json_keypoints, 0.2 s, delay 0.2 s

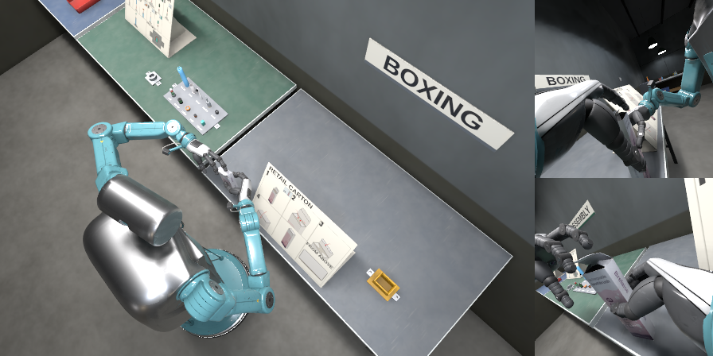R 413 103 918, -18 92 -34, 98 20 1, 23, tips 15 27 124, 22 65 125, 4 65 125. L 378 141 994, -15 -72 -68, -40 67 -63, 96, tips 7 19 120, 21 -74 126, 4 -110 125. Base. Camera 233 -496 2217, 21 35 -91, 73 -68 -9
{"right": {"points": [434.5, -7.8, 958.7, 391.3, 98.8, 918.1, 433.8, 107.3, 918.4], "thumb": [15.2, 26.6, 124.4], "index": [21.6, 65.0, 125.1], "middle": [3.6, 65.1, 125.2]}, "left": {"points": [395.9, 227.4, 1075.6, 355.5, 179.5, 958.0, 401.5, 102.0, 1030.9], "thumb": [7.5, 18.8, 119.6], "index": [21.4, -74.4, 125.6], "middle": [3.6, -109.9, 125.4]}, "base": [0.0, 0.0, 0.000]}

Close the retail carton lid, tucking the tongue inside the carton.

{"right": {"points": [434.7, -7.7, 958.4, 398.8, 100.2, 917.8, 426.7, 105.9, 918.0], "thumb": [14.3, 34.3, 122.5], "index": [21.0, 60.5, 123.5], "middle": [3.7, 61.9, 124.0]}, "left": {"points": [402.7, 226.4, 1075.0, 368.8, 183.9, 953.3, 409.0, 102.7, 1025.6], "thumb": [7.3, 19.1, 119.9], "index": [21.4, -73.9, 125.5], "middle": [3.7, -109.4, 125.6]}, "base": [0.1, 0.0, 0.000]}
